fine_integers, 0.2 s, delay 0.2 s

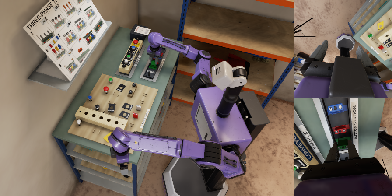R 254 -652 66, 0 0 -100, -87 49 0, 31. L 564 160 320, 0 0 -100, 0 -100 0, 94. Base. Camera 568 611 1397, -13 -58 -81, -98 18 3
25419,-65206,6612,15791,-27115,-12,3083,56418,16018,31993,-31410,-6,-2,9400,0,0,0

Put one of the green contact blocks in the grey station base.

25492,-65139,5065,15791,-27111,-11,1981,56422,16026,31993,-31414,-6,-4,9400,-2,0,-3
